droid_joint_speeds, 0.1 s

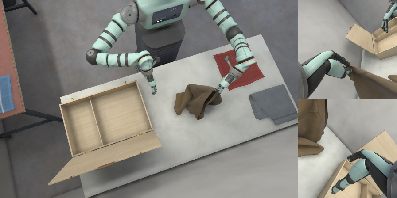R joints 63 72 -42 128 95 -105 99, 454 -220 1111, 0 0 -100, 100 0 0, 81, tips 13 -10 103, 18 89 104, 3 90 105. L joints 74 35 -20 73 103 -88 8, 619 88 1225, 19 -28 -94, -53 78 -34, 0, tips 14 -40 102, 18 -46 105, 2 -42 103. Torso joints 307. Base. Camera 749 -350 2243, -19 7 -98, 32 95 1

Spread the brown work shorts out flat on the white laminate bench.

[0.07, 0.05, -0.29, -0.05, -0.17, 0.27, -0.06, 0.00, 0.000, 0.000, 0.000, 0.000, 0.000, 0.000, 0.000, 0.000, 0.000, -0.05, 0.01, -0.13, -0.10, 0.02, 0.16, -0.14, 1.00, 0.000, 0.000, 0.000, 0.000, 0.000, 0.000, 0.000, 0.000, 0.000, 0.084, 0.000, 0.000, 0.00]
